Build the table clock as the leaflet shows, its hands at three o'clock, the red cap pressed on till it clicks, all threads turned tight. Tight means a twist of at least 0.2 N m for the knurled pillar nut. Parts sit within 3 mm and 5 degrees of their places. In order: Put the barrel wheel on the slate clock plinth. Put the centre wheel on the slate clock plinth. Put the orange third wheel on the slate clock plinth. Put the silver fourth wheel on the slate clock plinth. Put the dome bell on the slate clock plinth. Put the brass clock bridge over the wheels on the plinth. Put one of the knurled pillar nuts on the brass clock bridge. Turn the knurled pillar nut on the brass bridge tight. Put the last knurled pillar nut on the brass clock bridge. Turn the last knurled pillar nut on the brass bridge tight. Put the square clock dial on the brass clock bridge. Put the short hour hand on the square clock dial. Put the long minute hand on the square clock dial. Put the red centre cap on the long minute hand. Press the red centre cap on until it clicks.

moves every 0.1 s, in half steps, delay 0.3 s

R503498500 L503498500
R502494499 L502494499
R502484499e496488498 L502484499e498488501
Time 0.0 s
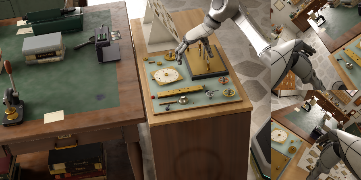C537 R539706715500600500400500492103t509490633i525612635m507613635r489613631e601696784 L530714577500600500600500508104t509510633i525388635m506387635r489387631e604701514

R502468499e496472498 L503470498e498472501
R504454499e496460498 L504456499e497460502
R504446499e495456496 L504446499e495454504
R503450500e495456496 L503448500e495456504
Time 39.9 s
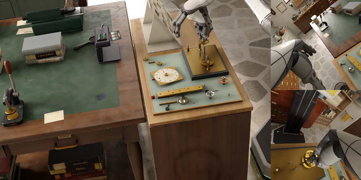C537 R550750674500600499582499443001t516537634i517561635m507549568r489546560e577704755 L530683577500600500600500508104t509510633i525388635m506387635r489387631e604670514

Rt499509497
R503502500t499509497
R502508499t499508498
R502514499502500499500t499508498
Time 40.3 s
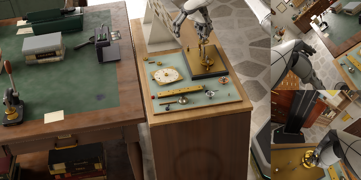C537 R550750673500600499582499443001t516538634i517561635m507549568r489546560e577704755 L530683577500600500600500508104t509510633i525388635m506387635r489387631e604670514

R503518500t499509498
R503524500t499509497
R503536500t499509497
R503544500t499509497
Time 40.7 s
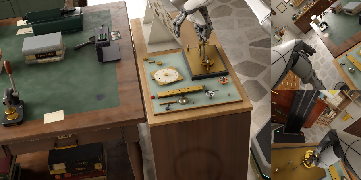C537 R550753673501600499582499443001t516538634i517561635m507549568r489546560e577705755 L529683577500600500600500508104t509510633i525388635m506387635r489387631e604670514

R501548502t499509497
R503548500t499509497e504520492
R503546500t499509497
R503538500t499508498
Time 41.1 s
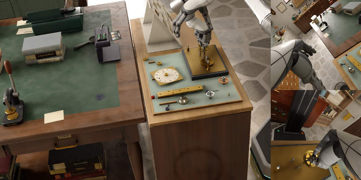C537 R550763673501600499582498443001t516538634i517561635m507549568r489546560e578711754 L530683577500600500600500508104t509510633i525388635m506387635r489387631e604670514

R503526500t499508498
R501514502t499509498
Rt499509497
R503500500t499509497
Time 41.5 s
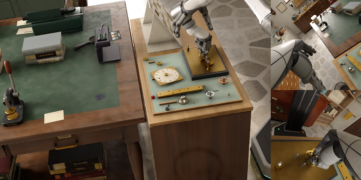C537 R550772673501600499582499443001t516537634i517561635m507549568r489546560e579714753 L529683577500600500600500508104t509510633i525388635m506387635r489387631e604670514

Rt499508497
Rt499508498
Rt499505499i501496499
Rt500501500i500499500
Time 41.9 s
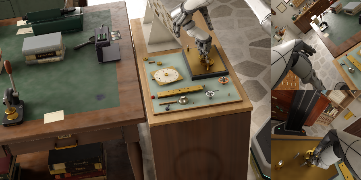C537 R550772673501600499582499443001t516537634i517561635m507549568r489546560e580715752 L530683577500600500600500508104t509510633i525388635m506387635r489387631e604670514

Rt500499500i500501500
hold
Rt500499500i500501500
Ri500501500
Rt499496500i499505500
Rt499494500i499508500m500499506r500498505
Rt499495500r501497507
Rt500498500m499499511r501497507
Ri500501500m499501508r500499506
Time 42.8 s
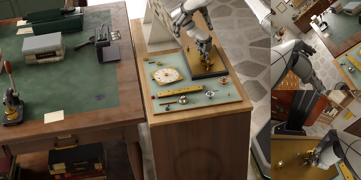C537 R550773673501600499582499443007t516534634i517565636m507549568r489546560e580715752 L530683577500600500600500508104t509510633i525388635m506387635r489387631e604670514

Rm499500508
Rm500500503
Rm500499500
Rr500500501
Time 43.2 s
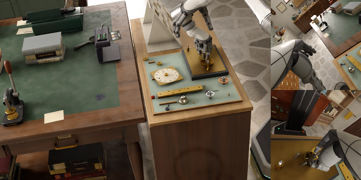C537 R550773673501600499582499443013t515530634i516571636m507548579r489543569e580715753 L530683577500600500600500508104t509510633i525388635m506387635r489387631e604670514

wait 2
R501474502t500499500i500501500
R501448502
R503434500
R504436495
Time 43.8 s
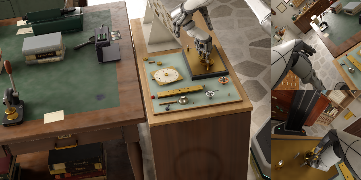C537 R550772673501600499582499443012t515530634i517571636m507547581r489543571e579714753 L529683577500600500600500508104t509510633i525388635m506387635r489387631e604670514

R514458465500504500500
R522484432500508500500
R529506411500510500500e478514449
R530518403500510500500
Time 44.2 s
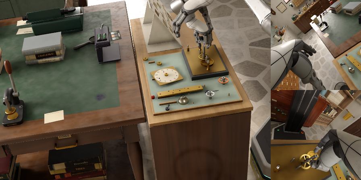C537 R550759672500600499582499442013t515529634i517571636m507547581r489543571e577709753 L530683577500600500600500508104t509510633i525388635m506387635r489387631e604670514

R532522402498510501500
R533524403498510501500
R533528406498510501500
R529530409498510501500
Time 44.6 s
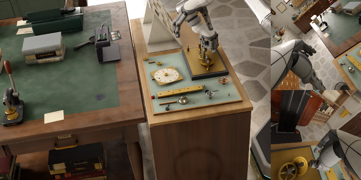C537 R556761652501600500577499437013t515529634i517572636m507547581r489543571e573713741 L529683577500600500600500508104t509510633i525388635m506387635r489387631e604670514

R524530428498508501500
R518528450498506501500
R511518474
hold
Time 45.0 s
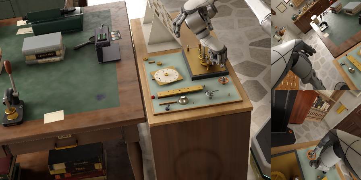C537 R562767632501600501572500431013t515529634i517572636m507547581r489543571e571719727 L530683577500600500600500508104t509510633i525388635m506387635r489387631e604670514

R502500503498502501500
hold
hold
R508510504
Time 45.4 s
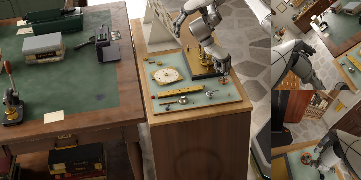C537 R564770626501600500571500430013t515529634i517572636m507547581r489543571e571721724 L530683577500600500600500508104t509510633i525388635m506387635r489387631e604670514

R514520505
R512524506
R508524504500498503500
R506522501
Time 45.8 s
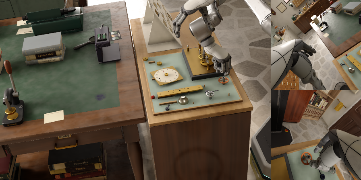C537 R565772627501600500571500429013t515529634i517572636m507547581r489543571e572723725 L530683577500600500600500508104t509510633i525388635m506387635r489387631e604670514

R503518500
R501510502
hold
hold
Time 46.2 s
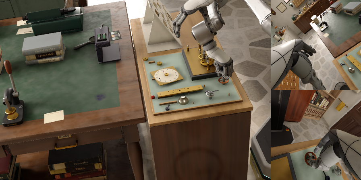C537 R566777627500600500571500430013t515529634i517572636m507547581r489543571e574725725 L530683577500600500600500508104t509510633i525388635m506387635r489387631e604670514

Rt501504500i500496500
Rt501505500i500494500
Rt501505500i500494500
Rt501504500i500494500
Rt501504500i501494500
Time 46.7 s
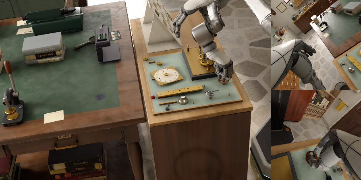C537 R566778627500600500571500430010t515531634i517570636m507547580r489543571e574726725 L530683577500600500600500508104t509510633i525388635m506387635r489387631e604670514

Rt501504500i501494500
Rt500500499i500498499
Rt500504499i500494498m500500499r500500499
Rt501509497i501490496m500500496r500500497
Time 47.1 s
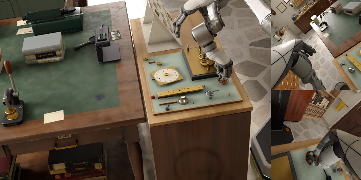C537 R566778627500600500571500430002t516536634i517563636m507547580r489543571e574726725 L530683577500600500600500508104t509510633i525388635m506387635r489387631e604670514

Rt501510497i502492497
Rt501510497i501492497m500500496r500500497
Rt501509498m500500497r500500497
Rt501508498m500500497r500500497
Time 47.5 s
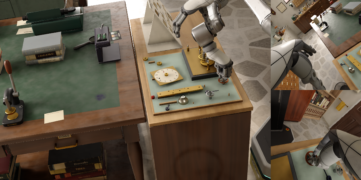C537 R566778627500600500571500430001t516536634i517560635m507547578r489543569e574726725 L530683577500600500600500508104t509510633i525388635m506387635r489387631e604670514

Rm500500497r500500497
hold
Rt501509498m500500497r500501497
R502494503
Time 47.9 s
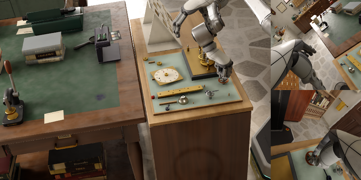C537 R566778627500600500571500430001t516537634i517561635m507547574r489543566e574726725 L530683577500600500600500508104t509510633i525388635m506387635r489387631e604670514

R502492503t501509498m500500497r500501498
R501490502
R501486502t501509497m500501497r500501498
R502478503500502500500
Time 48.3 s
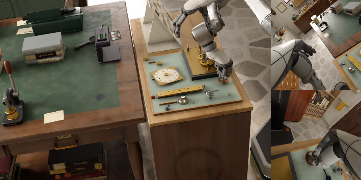C537 R566778627499600500571500430001t516537634i517561635m507547571r489544562e574725725 L530683577500600500600500508104t509510633i525388635m506387635r489387631e604670514

R497468517500508500500
R487456540499518498500t500509498r500502499
R478450561499528498500
R474450579499532498500
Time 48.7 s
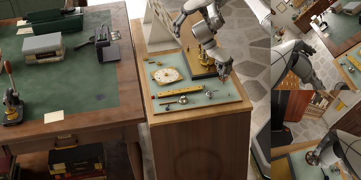C537 R566773628499600500569501428001t516537634i517561635m507549568r489545560e573723727 L529683577500600500600500508104t509510633i525388635m506387635r489387631e604670514

R471452589500534500500
R469454590500536500500e529466590
R470454587499536498500e533466585
R470452587499536498500e537466580
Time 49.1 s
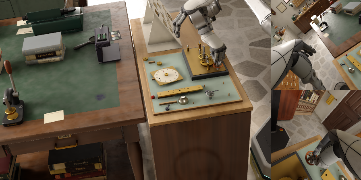C537 R559762644500600499550500414001t516537635i517561635m507549568r489547560e577718745 L530683577500600500600500508104t509510633i525388635m506387635r489387631e604670514

R469454590500536500500e540462577
R468458591500534500500
R470480587500534500500
R471512579500534500500
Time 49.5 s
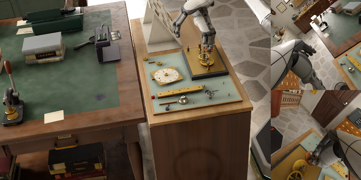C537 R552752664499600498524499403001t516537635i517561635m507549568r489547560e586710764 L530683577500600500600500508104t509510633i525388635m506387635r489387631e604670514

R480538560500532500500
R491552532500524500500
R499544508500514500500
R502520499500506500500t501509497i501493498
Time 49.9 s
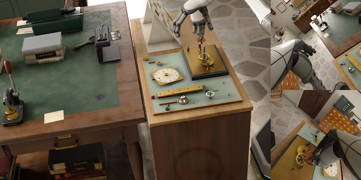C537 R546754681499600498498498400001t516537635i517561635m507549568r489547560e597707776 L530683577500600500600500508104t509510633i525388635m506387635r489387631e604670514

R502504499
R503498500501500502500
hold
hold
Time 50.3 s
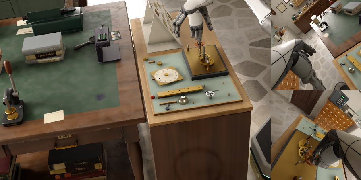C537 R545760682500600498492498400001t516538634i517562636m507549568r489547560e599710777 L529683577500600500600500508104t509510633i525388635m506387635r489387631e604670514

R502506496
R502514496
R503520498
R502524499
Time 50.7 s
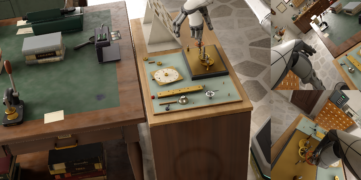C537 R545760682499600498492498400001t516538634i517562636m507549568r489547560e599711777 L530683577500600500600500508104t509510633i525388635m506387635r489387631e604670514

R502536499
R503544500
R503534500
R502520499
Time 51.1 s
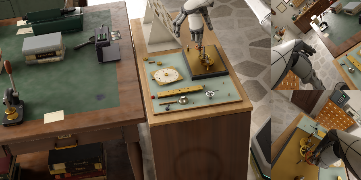C537 R545767682500600498492498400001t516538634i517562636m507549568r489547560e600714776 L530683577500600500600500508104t509510633i525388635m506387635r489387631e604670514

R503510500
hold
Rt500508497i501491497
Rt500508497
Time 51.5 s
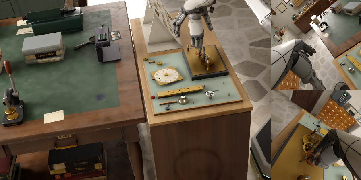C537 R545772681499600498492498400001t516538634i517562636m507549568r489547560e601717775 L530683577500600500600500508104t509510633i525388635m506387635r489387631e604670514

Rt500506498i501493498
Rt500502500i500498500
Rt500500501i500501500
hold
Rt500499500i500501500
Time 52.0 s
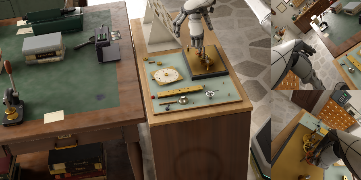C537 R545772682499600498492498400002t516537634i517562636m507548568r489547560e601717775 L530683577500600500600500508104t509510633i525388635m506387635r489387631e604670514

Rt500499499i500501500
Rt500497499i500503500
Rt499494499i499508499m500499503r500498503
Rt499495500i499507499m500500505r500499505
Ri499504500m500497506r500499506
Rm500499507r500499506
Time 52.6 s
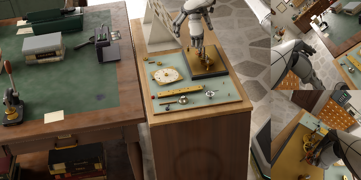C537 R545772682499600498492498400006t516535634i517565636m507548568r489547560e601717775 L529683577500600500600500508104t509510633i525388635m506387635r489387631e604670514

Rm500501505r500499505
Rm500501504r500498505
Rr500499503
Rm500500502
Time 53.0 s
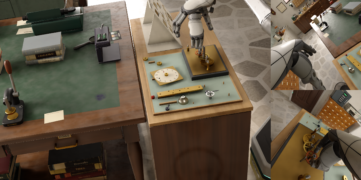C537 R545772682499600498492498400012t515530634i516571636m507546576r489545567e601717775 L530683577500600500600500508104t509510633i525388635m506387635r489387631e604670514

R502496499m500500502
R502480499
R503460500
R503446500
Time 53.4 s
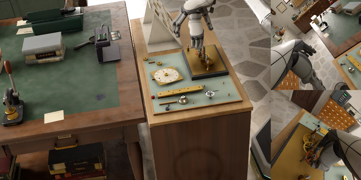C537 R545772682499600498492498400012t515530634i516571636m507547579r489544571e601717775 L530683577500600500600500508104t509510633i525388635m506387635r489387631e604670514

R502438499
R500444500
R501458502
R503476500
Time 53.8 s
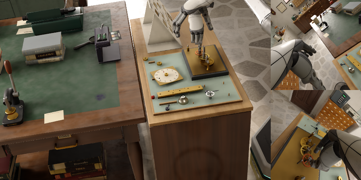C537 R545761681499600498492498400012t515530634i516571636m507547580r489544571e599712777 L530683577500600500600500508104t509510633i525388635m506387635r489387631e604670514

hold
hold
hold
Rt500499500i500502500
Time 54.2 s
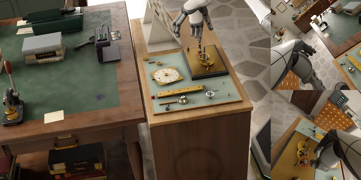C537 R545756682499600498492498400012t515530634i516571636m507547580r489544571e598709777 L529683577500600500600500508104t509510633i525388635m506387635r489387631e604670514

Rt498491502i499512502
Rt496477503i499527502
Rt495468500i500534499
Rt495470497i501528496
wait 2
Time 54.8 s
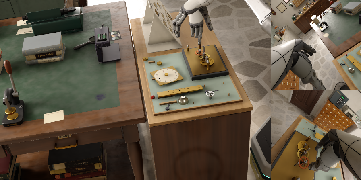C537 R545756682499600498492498400047t511509637i515597638m507547580r489544571e598709777 L530683577500600500600500508104t509510633i525388635m506387635r489387631e604670514

hold
hold
hold
hold
R501502484500498500500t501504500i500493501
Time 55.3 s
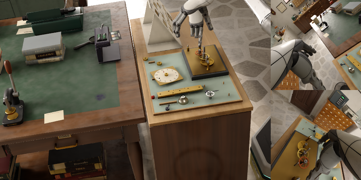C537 R545756682499600498492498400073t509490633i516612634m507547580r489544571e598709777 L530683577500600500600500508104t509510633i525388635m506387635r489387631e604670514

R501504472500494500500t501508500i500490501
R501506464500494500500t502510501i500488501
R501506462501494502500t502510500i500490500
R502508456501492502500t502510499i500490497
R502508452500490500500t502511496i500490494
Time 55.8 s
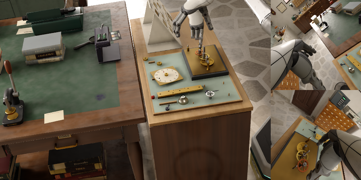C537 R545757677500600498495498400060t510498634i516602635m507547580r489544571e595711774 L529683577500600500600500508104t509510633i525388635m506387635r489387631e604670514

R502508449500490500500t503510493i500490491
R502508449500490500500t503510490i500490491
R501508447500490500500t502510492i500491494
R502510446500490500500t502510496i501491498
